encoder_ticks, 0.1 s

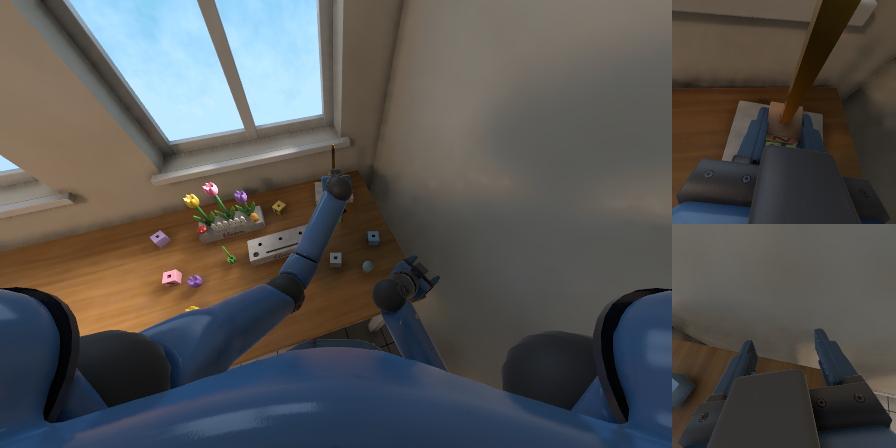R joints -29 -24 136 -55 -96 67, 363 -264 854, 51 -64 -57, -79 -62 0, 72. L joints -26 28 81 -28 -64 33, 721 10 876, 79 8 -60, 10 -100 0, 37. Torso joints 579. Base. Head 0 56. Camera 101 0 1492, 56 0 -83, 0 -100 0
1713,1776,3598,1427,958,2808,72,1755,2367,2973,1732,1323,2425,37,579,0,0,2048,2049,2687

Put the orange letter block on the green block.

1714,1776,3597,1428,959,2808,72,1755,2365,2961,1730,1335,2431,24,579,0,0,2048,2049,2687
